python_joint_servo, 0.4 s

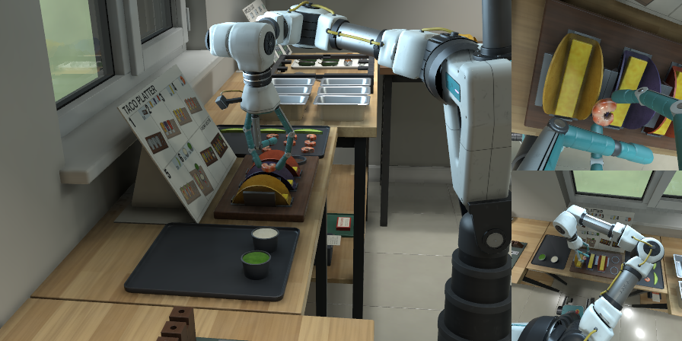R joints 106 42 -91 108 -82 102 -3, 454 -142 93, -5 -14 -99, -35 -92 15, 57, tips 0 53 154, 24 12 200, -21 12 200. Torso joints 278. Camera 384 1229 614, 6 -93 -36, -100 -5 -4
arm.servo_j([1.852, 0.730, -1.596, 1.881, -1.426, 1.777, -0.056])
arm.gripper.move(0.057)
arm.move_thumb(0.000, 0.053, 0.154)
arm.move_index(0.024, 0.012, 0.200)
arm.move_middle(-0.021, 0.012, 0.200)
torso.move(0.278)

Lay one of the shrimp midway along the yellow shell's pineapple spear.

arm.servo_j([1.839, 0.632, -1.573, 1.853, -1.457, 1.760, -0.270])
arm.gripper.move(0.054)
arm.move_index(0.022, 0.012, 0.200)
arm.move_middle(-0.019, 0.012, 0.200)
